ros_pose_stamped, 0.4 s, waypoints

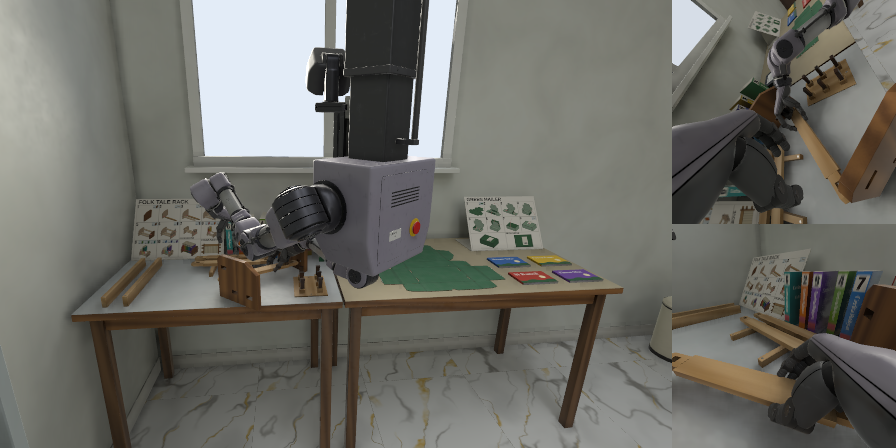R 621 -148 830, 16 57 -81, 98 -19 5, 34, tips 14 22 124, 23 71 125, 5 71 125, -12 43 56, -28 40 51. L 649 36 991, 27 1 -96, 17 98 6, 49, tips 15 -15 124, 23 -79 126, 5 -79 125, -14 -80 122, -35 -80 110. Base. Camera -517 733 1438, 64 -72 -28, -74 -67 2
right_pose: {position: {x: 0.6212, y: -0.1476, z: 0.8296}, orientation: {x: -0.730, y: -0.610, z: -0.255, w: 0.177}}
right_gripper: {position: 0.0340}
right_thumb: {thumb_x: 0.0145, thumb_y: 0.0219, thumb_z: 0.1240}
right_index: {index_x: 0.0226, index_y: 0.0711, index_z: 0.1253}
right_middle: {middle_x: 0.0050, middle_y: 0.0708, middle_z: 0.1251}
right_ring: {ring_x: -0.0117, ring_y: 0.0425, ring_z: 0.0559}
right_little: {little_x: -0.0278, little_y: 0.0404, little_z: 0.0507}
left_pose: {position: {x: 0.6493, y: 0.0362, z: 0.9912}, orientation: {x: 0.088, y: 0.987, z: 0.018, w: 0.133}}
left_gripper: {position: 0.0491}
left_thumb: {thumb_x: 0.0153, thumb_y: -0.0149, thumb_z: 0.1243}
left_index: {index_x: 0.0234, index_y: -0.0789, index_z: 0.1257}
left_middle: {middle_x: 0.0050, middle_y: -0.0792, middle_z: 0.1253}
left_ring: {ring_x: -0.0137, ring_y: -0.0796, ring_z: 0.1217}
left_little: {little_x: -0.0349, little_y: -0.0798, little_z: 0.1099}
base: {forward: 0.0000, left: 0.0000, turn_left: 0.000}

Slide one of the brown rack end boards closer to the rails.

right_pose: {position: {x: 0.6526, y: -0.1032, z: 0.8299}, orientation: {x: -0.714, y: -0.628, z: -0.251, w: 0.184}}
right_gripper: {position: 0.0191}
right_thumb: {thumb_x: 0.0182, thumb_y: 0.0531, thumb_z: 0.1138}
right_index: {index_x: 0.0217, index_y: 0.0547, index_z: 0.1209}
right_middle: {middle_x: 0.0050, middle_y: 0.0568, middle_z: 0.1204}
right_ring: {ring_x: -0.0116, ring_y: 0.0426, ring_z: 0.0558}
right_little: {little_x: -0.0274, little_y: 0.0397, little_z: 0.0512}
left_pose: {position: {x: 0.6491, y: 0.0355, z: 0.9912}, orientation: {x: 0.088, y: 0.987, z: 0.017, w: 0.133}}
left_gripper: {position: 0.0493}
left_thumb: {thumb_x: 0.0154, thumb_y: -0.0147, thumb_z: 0.1243}
left_index: {index_x: 0.0235, index_y: -0.0790, index_z: 0.1257}
left_middle: {middle_x: 0.0050, middle_y: -0.0784, middle_z: 0.1248}
left_ring: {ring_x: -0.0141, ring_y: -0.0794, ring_z: 0.1217}
left_little: {little_x: -0.0349, little_y: -0.0802, little_z: 0.1092}
base: {forward: -0.0237, left: -0.0072, turn_left: -0.056}
